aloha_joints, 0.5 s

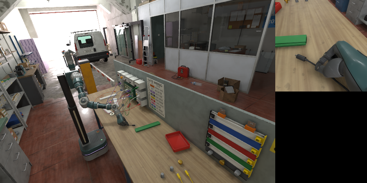R joints -11 54 16 63 10 -54 125, 352 -778 873, 51 -29 -81, -54 -84 -4, 0, tips 18 42 125, 18 52 126, 6 44 64, -10 42 56, -22 42 51. Torso joints 801. Base. Camera -18 -1815 1763, 41 80 -44, 86 -50 -11
[-0.189, 0.951, 0.287, 1.106, 0.180, -0.939, 2.174, 0.00, 0.018, 0.042, 0.125, 0.018, 0.052, 0.126, 0.006, 0.044, 0.064, -0.010, 0.042, 0.056, -0.022, 0.042, 0.051, 0.801, 0.000, 0.000, 0.000]

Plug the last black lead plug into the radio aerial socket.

[-0.105, 0.974, 0.251, 1.046, 0.198, -0.940, 2.129, 0.20, 0.014, 0.023, 0.124, 0.014, 0.071, 0.124, 0.006, 0.043, 0.074, -0.010, 0.041, 0.064, -0.021, 0.040, 0.058, 0.801, 0.000, 0.000, 0.000]
